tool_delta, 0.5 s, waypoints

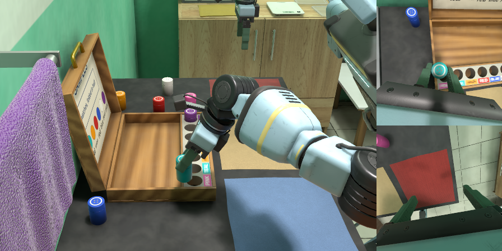R 179 507 1364, 0 100 0, -2 0 100, 110. L -7 567 772, -48 87 13, 27 0 96, 35. Base. Camera 680, 0 53 85, 100 0 0

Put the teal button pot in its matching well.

R500500500500500500500 L495568503493500512494 B500500500
